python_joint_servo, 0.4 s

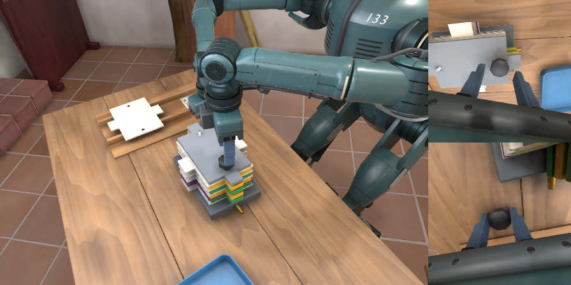R joints 92 31 -98 95 -90 83 -25, 475 -113 21, 1 -1 -100, 100 -1 1, 35. L joints 108 20 -101 67 -73 93 -152, 554 110 162, 0 0 -100, 32 95 0, 49. Torso joints 245. Base. Camera 800 568 671, -32 -66 -68, -87 48 -7
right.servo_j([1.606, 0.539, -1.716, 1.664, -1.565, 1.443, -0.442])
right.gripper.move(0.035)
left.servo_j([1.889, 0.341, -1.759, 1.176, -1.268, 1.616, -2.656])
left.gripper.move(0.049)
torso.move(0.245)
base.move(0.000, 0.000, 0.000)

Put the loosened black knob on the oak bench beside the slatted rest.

right.servo_j([1.603, 0.539, -1.718, 1.663, -1.567, 1.442, -0.442])
right.gripper.move(0.000)
left.servo_j([1.834, 0.352, -1.754, 1.202, -1.313, 1.577, -2.876])
